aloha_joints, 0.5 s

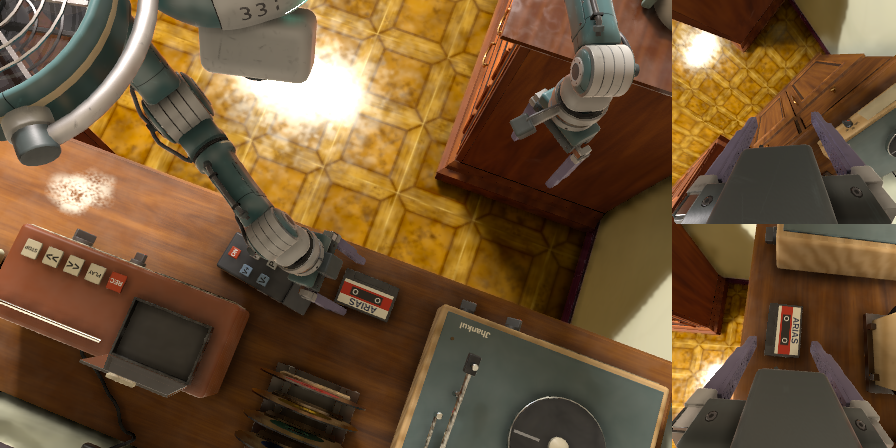R joints 20 -9 -9 68 12 -63 -36, 426 -29 837, 38 35 -86, 69 -72 1, 80. L joints 52 55 -52 85 72 -88 116, 386 305 972, 9 -8 -99, 99 8 9, 80. Torso joints 652. Camera 539 -103 1862, -20 9 -97, 42 91 0
[0.916, 0.966, -0.900, 1.489, 1.248, -1.528, 2.033, 1.00, 0.349, -0.164, -0.154, 1.191, 0.205, -1.107, -0.635, 1.00, 0.652]

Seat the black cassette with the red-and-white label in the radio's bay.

[0.916, 0.966, -0.900, 1.489, 1.249, -1.528, 2.034, 1.00, 0.435, -0.176, -0.145, 0.907, 0.242, -0.907, -0.685, 1.00, 0.652]
